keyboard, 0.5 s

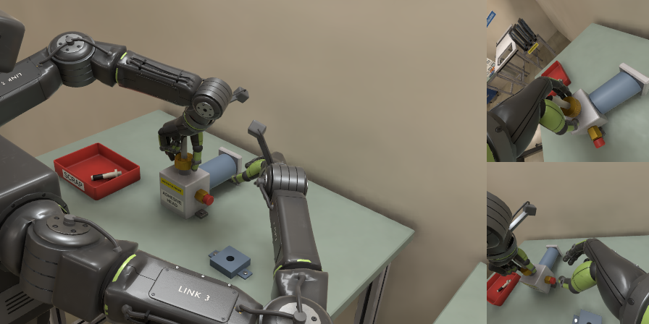R 29 578 920, -62 57 53, 65 0 76, 32, tips 15 23 124, 23 70 125, 7 70 125, -10 40 66, -21 39 60. L -105 625 1043, -1 100 1, 70 1 -71, 50, tips 15 -14 124, 24 -79 126, 6 -80 125, -10 -40 66, -21 -39 59. Base. Camera 755, 2 51 86, 100 -5 0

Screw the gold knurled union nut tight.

R> x1 L> a1 q2 x13 thumb 0 -9 1 index 0 9 0 middle 0 9 0
